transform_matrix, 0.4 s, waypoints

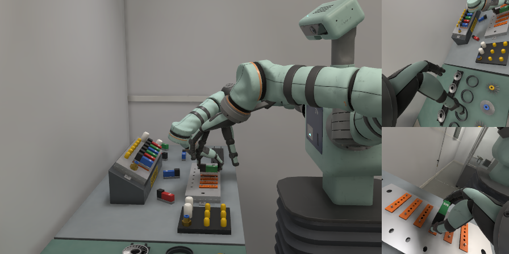R 398 -279 78, -2 -43 -90, -100 5 0, 62, tips 13 3 105, 18 77 105, 4 77 105. L 371 297 298, 0 0 -100, -88 48 0, 81, tips 13 10 103, 18 -89 104, 3 -90 105. Base. Camera 366 1084 549, 7 -97 -22, -100 -7 0
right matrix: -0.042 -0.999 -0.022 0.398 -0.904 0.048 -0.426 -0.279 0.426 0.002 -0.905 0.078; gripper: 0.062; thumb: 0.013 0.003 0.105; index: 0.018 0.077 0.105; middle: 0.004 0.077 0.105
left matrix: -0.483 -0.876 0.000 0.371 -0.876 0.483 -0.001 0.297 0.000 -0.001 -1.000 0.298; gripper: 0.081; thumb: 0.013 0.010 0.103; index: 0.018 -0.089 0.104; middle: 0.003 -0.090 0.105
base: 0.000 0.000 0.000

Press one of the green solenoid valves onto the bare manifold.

right matrix: -0.004 -1.000 -0.002 0.398 -0.884 0.004 -0.467 -0.279 0.467 0.000 -0.884 0.076; gripper: 0.047; thumb: 0.017 0.048 0.094; index: 0.017 0.045 0.100; middle: 0.004 0.061 0.103
left matrix: -0.481 -0.877 0.002 0.371 -0.877 0.481 -0.002 0.297 0.001 -0.003 -1.000 0.298
